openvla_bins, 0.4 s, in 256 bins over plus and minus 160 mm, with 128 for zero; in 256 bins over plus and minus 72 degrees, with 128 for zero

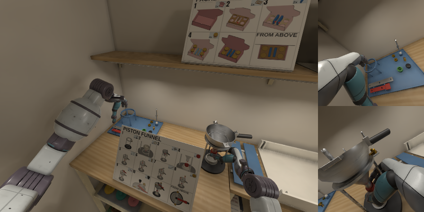R 324 264 718, -62 7 78, 71 -37 60, 39, tips 21 28 153, 30 87 155, 6 88 154. L -253 48 817, -7 85 52, -13 51 -85, 119, tips 22 30 142, 30 -146 143, 5 -146 144. Base. Camera 696, 0 -85 -52

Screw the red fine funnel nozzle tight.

128 128 128 128 128 128 58 128 134 128 128 125 128 128 123 128 128 128 128 128 128 128 255 128 128 128 128 128 128 128 128 128 128 128 128
